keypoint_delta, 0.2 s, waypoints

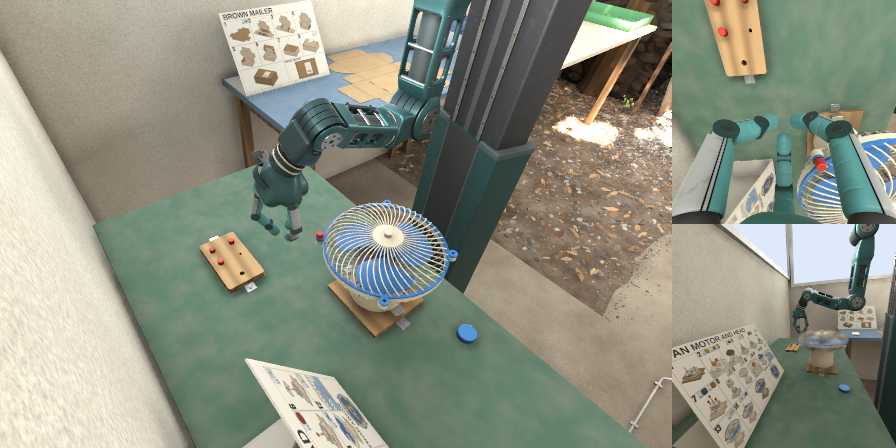R -78 529 530, 1 100 0, 100 -1 7, 18, tips 0 -17 151, 15 9 152, -15 8 152. Base. Camera 1479, 3 69 72, 100 -5 0

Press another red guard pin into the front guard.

R449540512492500498500501502t500500500i501500500m499501501 B500500500
